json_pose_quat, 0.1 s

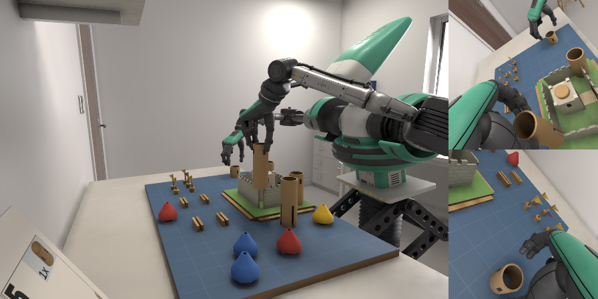R 478 -278 91, 0 0 -100, 87 49 0, 68, tips 14 5 125, 24 88 125, 7 88 126, -10 40 66, -22 39 60. L 503 122 222, 0 1 -100, -37 93 1, 36, tips 15 -18 125, 24 -69 126, 7 -69 125, -10 -43 56, -22 -42 51. Base. Camera 753 832 347, -20 -96 -18, -98 21 -3
{"right": {"position": [0.478, -0.278, 0.091], "rotation": [0.002, 0.505, 0.863, -0.001], "gripper": 0.068, "thumb": [0.014, 0.005, 0.125], "index": [0.024, 0.088, 0.125], "middle": [0.007, 0.088, 0.126], "ring": [-0.010, 0.040, 0.066], "little": [-0.022, 0.039, 0.060]}, "left": {"position": [0.503, 0.122, 0.222], "rotation": [0.000, 0.191, -0.982, -0.003], "gripper": 0.036, "thumb": [0.015, -0.018, 0.125], "index": [0.024, -0.069, 0.126], "middle": [0.007, -0.069, 0.125], "ring": [-0.010, -0.043, 0.056], "little": [-0.022, -0.042, 0.051]}, "base": [0.000, 0.000, 0.000]}

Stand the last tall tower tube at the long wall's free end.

{"right": {"position": [0.477, -0.277, 0.083], "gripper": 0.065, "thumb": [0.015, 0.007, 0.125], "index": [0.024, 0.085, 0.125], "middle": [0.007, 0.085, 0.126], "little": [-0.021, 0.039, 0.060]}, "left": {"position": [0.503, 0.123, 0.220], "rotation": [0.004, 0.195, -0.981, 0.002], "gripper": 0.022, "thumb": [0.016, -0.031, 0.123], "index": [0.023, -0.062, 0.124], "middle": [0.007, -0.063, 0.123], "little": [-0.021, -0.041, 0.051]}}
